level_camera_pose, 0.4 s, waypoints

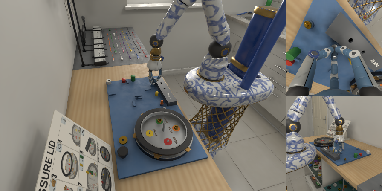R 77 580 838, -1 100 0, 43 0 -90, 6, tips 0 -10 147, 10 6 147, -10 6 147. Base. Camera 639, 2 64 76, 100 -3 0
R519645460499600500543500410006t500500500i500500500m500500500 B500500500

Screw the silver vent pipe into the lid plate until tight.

R519643460500600499542499409000t500508496i490494494m510494494
